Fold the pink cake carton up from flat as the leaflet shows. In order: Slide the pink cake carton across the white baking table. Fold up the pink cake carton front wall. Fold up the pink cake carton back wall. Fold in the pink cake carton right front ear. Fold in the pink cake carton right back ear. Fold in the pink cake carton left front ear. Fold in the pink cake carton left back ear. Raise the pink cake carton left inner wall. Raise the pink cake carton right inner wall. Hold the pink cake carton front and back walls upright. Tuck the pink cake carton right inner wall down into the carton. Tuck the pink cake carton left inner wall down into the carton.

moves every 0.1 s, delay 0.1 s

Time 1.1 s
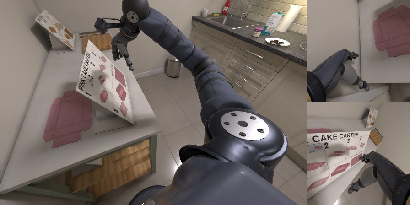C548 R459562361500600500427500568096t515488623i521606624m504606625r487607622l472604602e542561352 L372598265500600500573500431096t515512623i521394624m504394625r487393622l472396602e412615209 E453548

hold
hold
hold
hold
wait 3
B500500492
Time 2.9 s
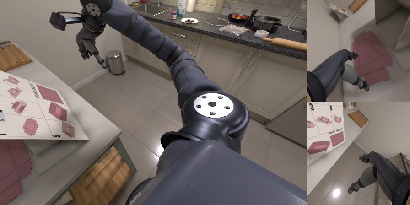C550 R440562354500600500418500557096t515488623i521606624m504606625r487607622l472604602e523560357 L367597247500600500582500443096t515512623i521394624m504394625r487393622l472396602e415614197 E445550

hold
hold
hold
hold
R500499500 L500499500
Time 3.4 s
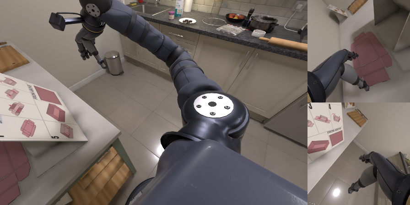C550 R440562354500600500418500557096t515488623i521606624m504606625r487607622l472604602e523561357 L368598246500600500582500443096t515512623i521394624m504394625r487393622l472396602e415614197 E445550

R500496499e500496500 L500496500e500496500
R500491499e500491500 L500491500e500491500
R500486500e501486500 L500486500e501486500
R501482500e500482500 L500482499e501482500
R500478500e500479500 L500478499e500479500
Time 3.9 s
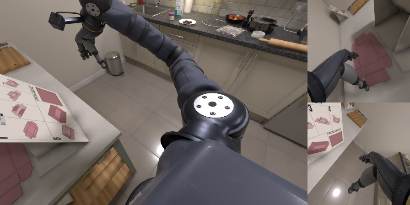C550 R440561354500600500418500557096t515488623i521606624m504606625r487607622l472604602e523559357 L367597246500600500582500443096t515512623i521394624m504394625r487393622l472396602e415613197 E445550

R500474500e498477500 L500475500e497477501
R500474500e498477500 L500474500e496476502
R500477500e499478500 L500477500e498478501
R500479500e500479500 L500479500e500479500
R500479500e500479500 L500479500e500479500
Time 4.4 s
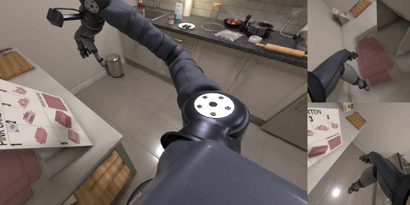C550 R440560354500600500418500557096t515488623i521606624m504606625r487607622l472604602e522558357 L368596246500600500582500443096t515512623i521394624m504394625r487393622l472396602e414612197 E445550

R500481499e501480500 L500480500e501480500
R500480499e501480500 L500480500e501480500
R500479500e500479500 L500479500e500479500
R500479500e500479500 L500479500e500479500
R500479500e500479500 L500479500e500479500
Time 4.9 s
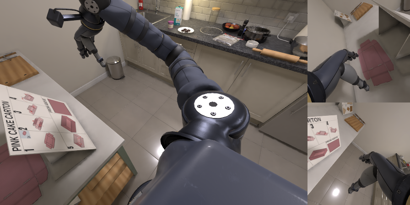C550 R440560354500600500418500557096t515488623i521606624m504606625r487607622l472604602e522560357 L367596246500600500582500443096t515512623i521394624m504394625r487393622l472396602e414613198 E445550

R500480500e501480500 L501480500e501480499
R500479500e500480500 L501479500e500479500
R501479500e500479500 L500478499e499479500
R500480500e500480500 L500479499e500480500
R500480500e500480500 L500480500e501480500
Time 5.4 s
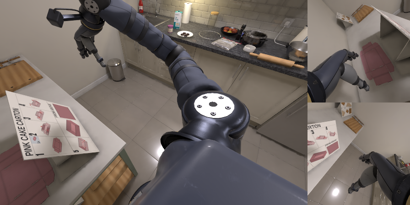C550 R440560354500600500418500557096t515488623i521606624m504606625r487607622l472604602e522560357 L368596246500600500582500443096t515512623i521394624m504394625r487393622l472396602e414613198 E445550

R500478499e500479500 L500479500e500479500
R500479499e500479500 L500479500e500479500
R500480500e501480500 L500480500e500480499
R500479500e500480500 L500480500e500480500
R500479500e500480500 L500480500e500480500
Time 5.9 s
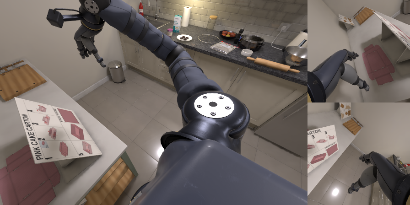C550 R440560354500600500418500557096t515488623i521606624m504606625r487607622l472604602e522560357 L368596246500600500582500443096t515512623i521394624m504394625r487393622l472396602e414613197 E445550

R500480500e500480500 L500480500e500480500
R500482500e501481500 L500482500e501481499
R501486500e503483500 L500486499e504483498
R501491500e503488500 L500490499e504488498
Re501494500 Le502494499
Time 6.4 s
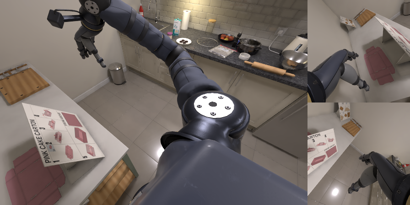C550 R440561354500600500418500557096t515488623i521606624m504606625r487607622l472604602e522560357 L367597246500600500582500443096t515512623i521394624m504394625r487393622l472396602e415614197 E445550

R500499500
R499499500
hold
L500499500
E501500
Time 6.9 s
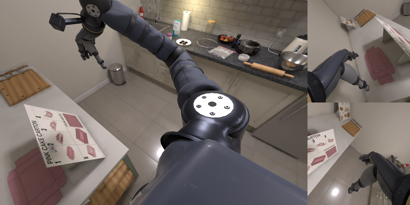C550 R440562354500600500418500557096t515488623i521606624m504606625r487607622l472604602e523561357 L368598246500600500582500443096t515512623i521394624m504394625r487393622l472396602e415614197 E445550

E513500
E539500
E572500
E604500
E627500
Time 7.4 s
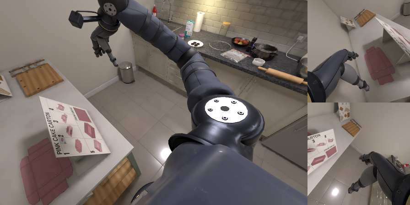C550 R464562363500600500430500571096t515488623i521606624m504606625r487607622l472604602e547561351 L373598271500600500570500429096t515512623i521394624m504394625r487393622l472396602e411614213 E456550

E636500
E631500
E610500
E578500
hold
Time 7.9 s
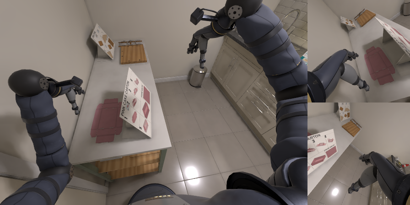C550 R557562356500600500489500599096t515488623i521606624m504606625r487607622l472604602e614561295 L428598340500600500510500401096t515512623i521394624m504394625r487393622l472396602e422614271 E494550

hold
hold
hold
hold
hold
hold
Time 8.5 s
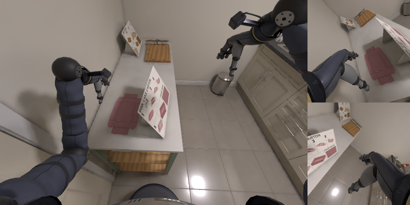C550 R570562349500600500499500600096t515488623i521606624m504606625r487607622l472604602e620561283 L440598347500600500500500400096t515512623i521394624m504394625r487393622l472396602e427614279 E500550

B500500498
B500500495
B500500489
B500500483
B500500476
R502500499 L502500500 B500500470
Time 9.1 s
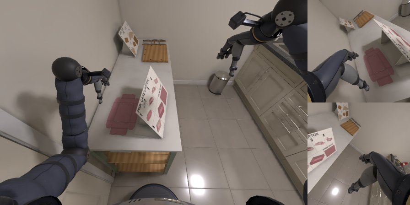C550 R570562349500600500500500600096t515488623i521606624m504606625r487607622l472604602e621561282 L440598347500600500500500400096t515512623i521394624m504394625r487393622l472396602e428614280 E500550

B500500465
B500500460
B500500454
B500500449
R501500499 L501499500 B500500444
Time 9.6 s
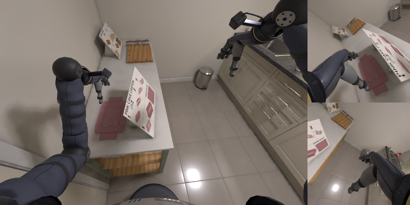C550 R570562349500600500499500600096t515488623i521606624m504606625r487607622l472604602e620561283 L440598347500600500500500400096t515512623i521394624m504394625r487393622l472396602e427614279 E500550

B500500440
B500500436
B500500432
B500500428
B500500425
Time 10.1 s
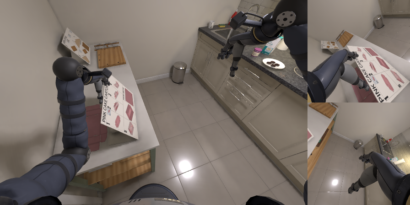C550 R570562349500600500499500600096t515488623i521606624m504606625r487607622l472604602e622561279 L441598347500600500500500400096t515512623i521394624m504394625r487393622l472396602e429614281 E500550

B500500422
B500500419
R501499499 B500500417
B500500416
B500500415
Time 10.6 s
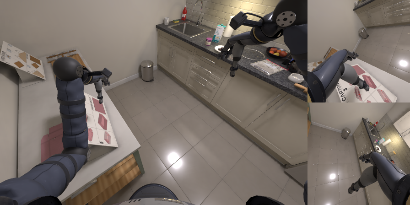C550 R570562349500600500499500600096t515488623i521606624m504606625r487607622l472604602e621561282 L441598347500600500500500400096t515512623i521394624m504394625r487393622l472396602e427614279 E500550

B500500414
B500500413
B500500414
R500500499 L501500500 B500500415
B500500415
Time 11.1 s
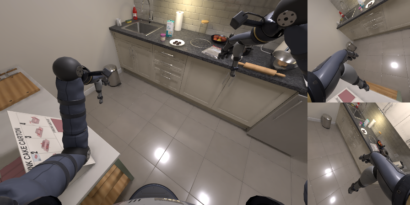C550 R570562349500600500500500600096t515488623i521606624m504606625r487607622l472604602e621561282 L441598347500600500500500400096t515512623i521394624m504394625r487393622l472396602e427614279 E500550

B500500416
B500500419
L499499499 B500500422
B500500424
L499500499 B500500427
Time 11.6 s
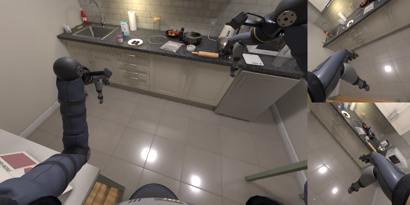C550 R570562349500600500499500600096t515488623i521606624m504606625r487607622l472604602e620561282 L441598347500600500500500400096t515512623i521394624m504394625r487393622l472396602e427614279 E500550

R499500500 B500500431
B500500435
B500500439
B500500443
L499500499 B500500448
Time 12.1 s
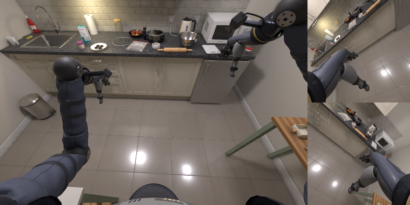C550 R570562349500600500499500600096t515488623i521606624m504606625r487607622l472604602e620561282 L441598347500600500500500400096t515512623i521394624m504394625r487393622l472396602e427614279 E500550

R499499500 B500500453
B500500459
B500500464
R498500500 L498500500 B500500470
B500500476
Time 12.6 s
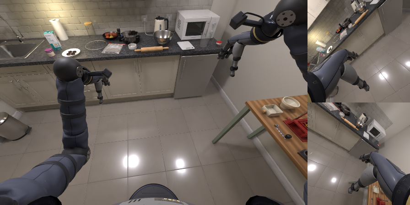C550 R570562349500600500499500600096t515488623i521606624m504606625r487607622l472604602e620561283 L441598347500600500500500400096t515512623i521394624m504394625r487393622l472396602e427614279 E500550

B500500482
B500500487
R499500500 L499500499 B500500493
B502500500
B506500506
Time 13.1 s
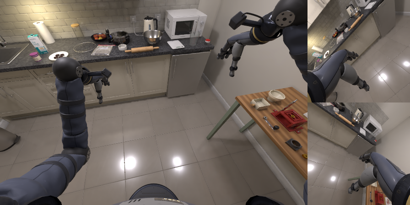C550 R570562349500600500499500600096t515488623i521606624m504606625r487607622l472604602e620561283 L440598347500600500500500400096t515512623i521394624m504394625r487393622l472396602e427614279 E500550

R499500501 L499500501 B512500512
B518500518
B524500524
R498501504 L499502503 B530501530
B535501535
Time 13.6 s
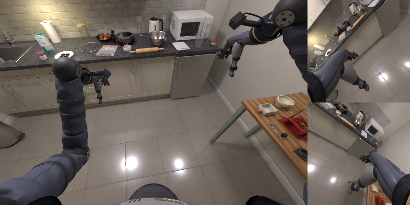C550 R570562349500600500500500600096t515488623i521606624m504606625r487607622l472604602e619561287 L440597347500600500500500400096t515512623i521394624m504394625r487393622l472396602e426614280 E500550

L498501501 B540501538
B545502543
B550502549
B554503551
L498501502 B558503554
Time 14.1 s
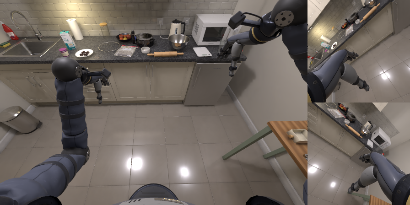C550 R569562349500600500499500600096t515488623i521606624m504606625r487607622l472604602e620561284 L440597347500600500500500400096t515512623i521394624m504394625r487393622l472396602e426614280 E500550

B562503558
R498500501 B565504561
R498500501 B567504564
B569504565
B571504566
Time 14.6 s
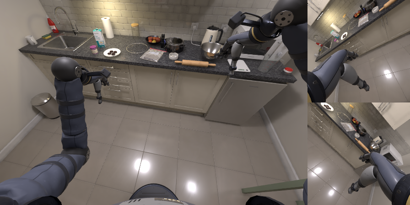C550 R569562349500600500499500600096t515488623i521606624m504606625r487607622l472604602e618561290 L440598346500600500500500400096t515512623i521394624m504394625r487393622l472396602e425614281 E500550

B572505568
B572505568
B572505568
L498500499 B572505567
B571505566
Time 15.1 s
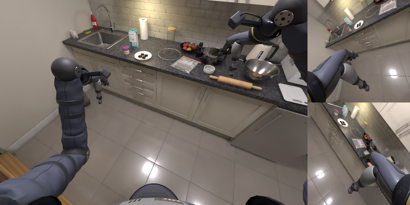C550 R569562349500600500499500600096t515488623i521606624m504606625r487607622l472604602e619561283 L440598346500600500500500400096t515512623i521394624m504394625r487393622l472396602e426614279 E500550

B569505564
B567504562
B565504560
B562504558
B558504555
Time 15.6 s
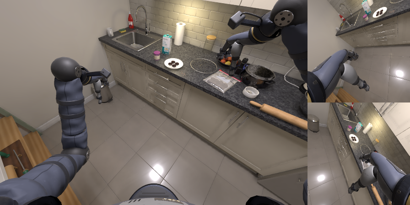C550 R569562349500600500500500600096t515488623i521606624m504606625r487607622l472604602e620561283 L440598346500600500500500400096t515512623i521394624m504394625r487393622l472396602e426614279 E500550

B554503550
B550503546
B546503542
L501499498 B541502538
R500499498 B536502531
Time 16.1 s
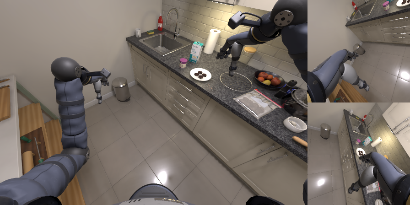C550 R569562349500600500499500600096t515488623i521606624m504606625r487607622l472604602e619561287 L440598346500600500500500400096t515512623i521394624m504394625r487393622l472396602e426614280 E500550

B530502527
R501499497 B524501521
B518501514
R502498496 L502498497 B513501509
B507501506
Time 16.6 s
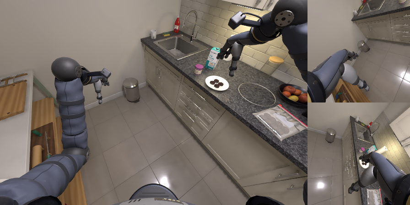C550 R570562349500600500499500600096t515488623i521606624m504606625r487607622l472604602e620561283 L440598346500600500500500400096t515512623i521394624m504394625r487393622l472396602e427614279 E500550

L501499499 B503501502
B504501504
B509501508
B515501511
R498502504 B520501511
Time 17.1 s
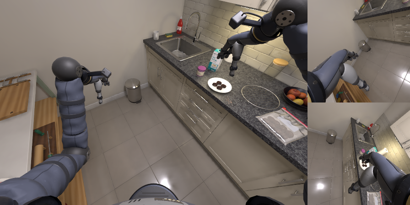C550 R570561349500600501499499600096t515488623i521606624m504606625r487607622l472604602e619561286 L440597347500600500500500400096t515512623i521394624m504394625r487393622l472396602e426614281 E500550

B525501512
B529501513
B534501515
B539501517
B543501520
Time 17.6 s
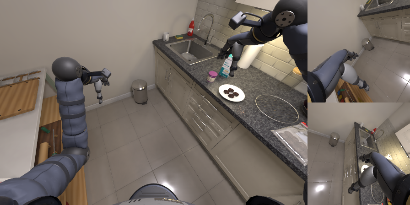C550 R570562349500600500500500600096t515488623i521606624m504606625r487607622l472604602e620561283 L440597347500600500500500400096t515512623i521394624m504394625r487393622l472396602e427614280 E500550

R498501503 B547501523
L499501502 B551501527
L499501501 B555501529
R499500501 B558501532
B561501535
